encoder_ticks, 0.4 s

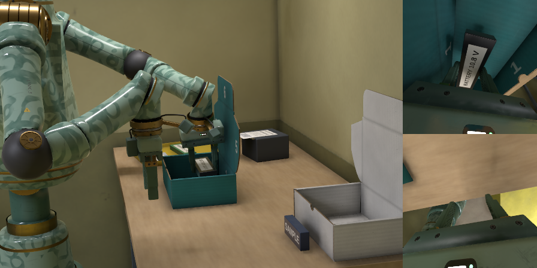R joints -2 48 -9 134 102 -139 92, 282 -312 965, 0 0 -100, 1 -100 0, 70. L joints 66 1 -88 69 93 -115 17, 456 13 915, 6 24 -97, -100 3 -6, 46. Torso joints 433. Base. Camera 160 -1687 1377, 17 96 -21, 98 -18 -5
2027,2593,1944,3577,3212,466,3091,70,2794,2061,1052,2836,3108,736,2241,46,433,0,0,2048

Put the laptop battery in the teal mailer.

2026,2592,1944,3577,3212,466,3090,70,2746,2040,1043,2757,3018,824,2166,42,433,0,0,2048
